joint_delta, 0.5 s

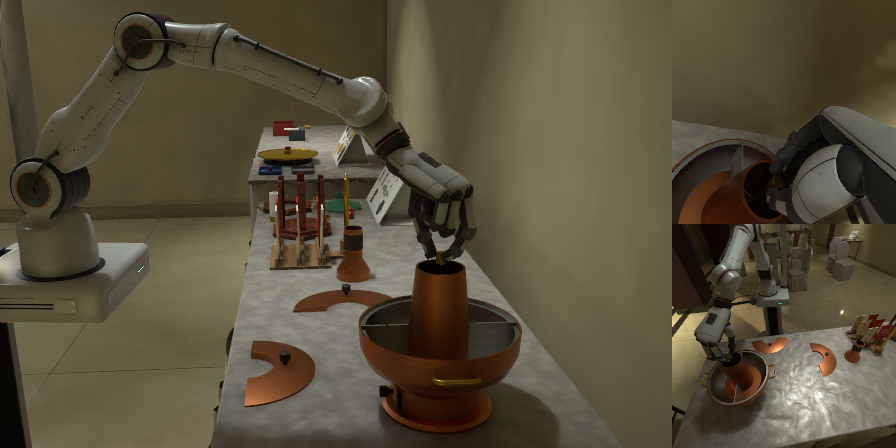R joints 7 34 77 -31 38 23, 824 -118 315, 4 -2 -100, 90 -43 4, 14, tips 23 45 177, 34 82 178, 9 79 178, -14 61 79, -31 59 72. Torso joints 586. Base. Camera 694 -1281 688, -5 96 -27, 100 5 -1

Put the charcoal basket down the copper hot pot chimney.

R499487480507536470521t499491500i500510500m500514500r500496511l501496509 B500500500
